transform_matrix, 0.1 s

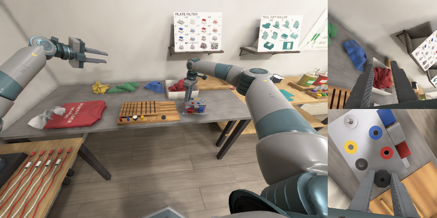R 739 -423 116, 0 0 -100, -54 84 0, 31. L 906 92 416, 57 -74 -35, -3 -45 89, 34. Base. Head -18 41. Camera 138 -27 613, 72 -24 -66, -31 -95 0
right matrix: -0.839 -0.544 -0.001 0.739 -0.544 0.839 0.000 -0.423 0.001 0.001 -1.000 0.116; gripper: 0.031
left matrix: 0.818 -0.031 0.574 0.906 0.501 -0.449 -0.739 0.092 0.280 0.893 -0.352 0.416; gripper: 0.034
base: 0.000 0.000 0.000
head: -0.319 0.712

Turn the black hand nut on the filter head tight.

right matrix: -0.838 -0.545 -0.003 0.739 -0.545 0.838 0.001 -0.422 0.002 0.003 -1.000 0.116; gripper: 0.042
left matrix: 0.818 -0.031 0.574 0.906 0.501 -0.450 -0.739 0.092 0.281 0.893 -0.353 0.416
